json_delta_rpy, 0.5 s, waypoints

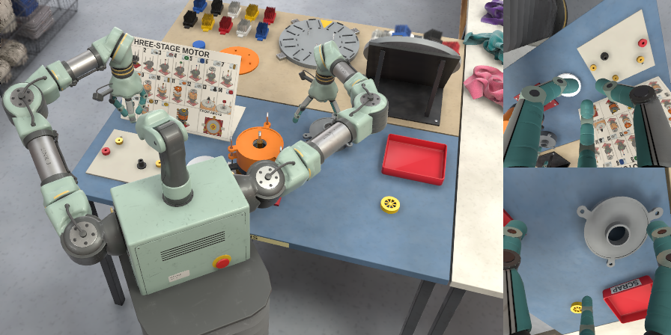R 424 -588 947, 0 1 -100, -13 -99 -1, 142, tips 0 -85 145, 73 43 145, -73 42 145. L 485 7 1109, 0 0 -100, 62 78 0, 26, tips 0 21 147, 18 -11 146, -18 -11 146. Base. Camera -786 152 2211, 63 -26 -74, -38 -92 0

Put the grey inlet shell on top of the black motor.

{"right": {"position": {"x": 20.6, "y": -61.2, "z": -52.1}, "rotation": {"roll": -0.3, "pitch": -0.2, "yaw": -11.0}, "thumb": {"thumb_x": 0.0, "thumb_y": 0.7, "thumb_z": -0.1}, "index": {"index_x": 0.1, "index_y": -0.5, "index_z": 0.0}, "middle": {"middle_x": 0.1, "middle_y": -0.4, "middle_z": -0.2}}, "left": {"position": {"x": 0.1, "y": -0.5, "z": -0.1}, "rotation": {"roll": 0.2, "pitch": -0.1, "yaw": -0.4}, "grip": 0.19, "thumb": {"thumb_x": 0.0, "thumb_y": 0.2, "thumb_z": 0.1}, "index": {"index_x": -0.6, "index_y": 0.8, "index_z": -0.6}, "middle": {"middle_x": -0.1, "middle_y": -0.1, "middle_z": 0.0}}}
